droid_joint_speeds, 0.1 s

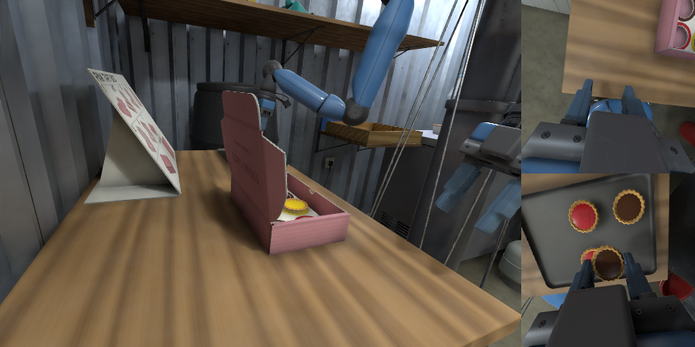R joints 49 4 113 8 -108 -37, 363 -496 917, 21 -4 -98, -16 -99 0, 46. L joints 2 -14 130 10 -92 -11, 422 190 925, 40 -16 -90, -21 -98 8, 45. Torso joints 718. Base. Camera 834 295 1068, -51 -80 -32, -85 52 7

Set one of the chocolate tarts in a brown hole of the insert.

[-0.76, -0.20, 0.27, -0.14, 0.01, 0.71, 0.52, -0.01, 0.00, 0.01, -0.01, 0.00, 0.01, 0.52, 0.000, 0.000, 0.000, 0.00]
